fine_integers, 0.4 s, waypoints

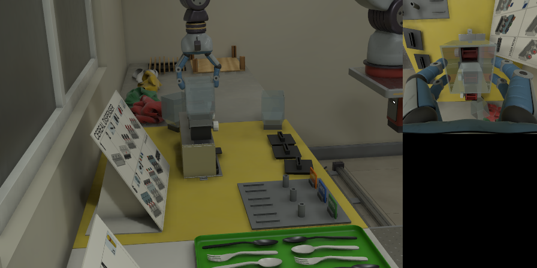R 890 188 284, 0 2 -100, 100 0 0, 81, tips 18 -49 147, 18 48 147, -18 48 147, -18 -49 147. Base. Camera 976 1718 649, -5 -94 -33, -100 7 -4
88969,18817,28390,-22124,-22075,-188,8092,1842,-4927,14700,1842,4765,14668,-1842,4769,14675,-1842,-4912,14668,0,0,0

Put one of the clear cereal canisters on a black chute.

88980,18773,28250,-22221,-22174,-123,6616,1842,-4087,14687,1842,3435,14608,-1842,3471,14630,-1842,-3477,14617,-3,7,-1
